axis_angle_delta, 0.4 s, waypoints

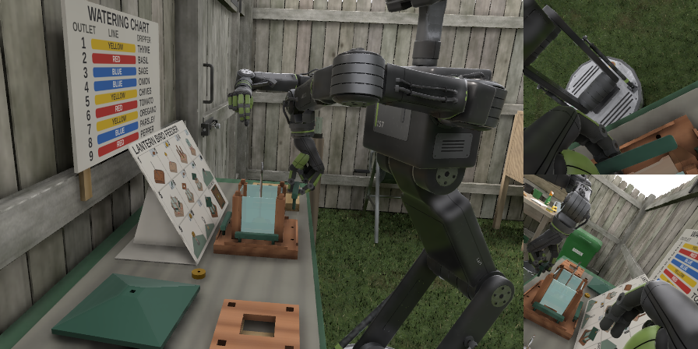R 406 -369 1094, 7 47 -88, 35 81 47, 26, tips 15 26 124, 24 67 125, 6 67 125, -10 40 66, -21 39 60. L 364 7 967, 51 -2 -86, 84 -22 50, 0, tips 15 -39 122, 23 -55 124, 7 -53 123, -10 -43 56, -22 -42 51. Base. Camera 722 936 1271, -27 -93 -26, -96 27 4

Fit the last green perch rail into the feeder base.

right position: 0.0 0.0 0.0; thumb: 0.0 -0.1 0.0; index: 0.0 0.1 0.0; middle: 0.0 0.0 0.0; ring: 0.0 0.0 0.0; little: 0.0 0.0 0.0
left position: -0.1 0.1 -7.0; rotation: 0.53 0.36 0.77 3.4; thumb: 0.2 -0.8 -0.3; index: -0.1 0.7 -0.2; middle: 0.0 0.1 -0.1; ring: 0.0 0.0 0.0; little: 0.1 0.1 0.1
base: 0.0 0.0 0.0
